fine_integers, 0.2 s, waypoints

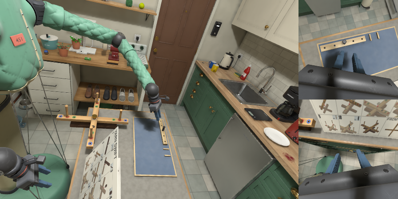R 365 -416 136, 48 22 -85, 42 -91 0, 50. L 890 41 140, 41 -19 -89, -41 -91 0, 26. Camera 613 -803 872, 17 81 -57, 98 -6 21
36498,-41624,13597,-28456,-6273,-8190,5014,88975,4063,14030,28918,-6227,6957,2593

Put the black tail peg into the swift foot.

36453,-41564,13640,-28450,-6271,-8192,5013,92931,3980,11234,28927,-6199,7058,2593
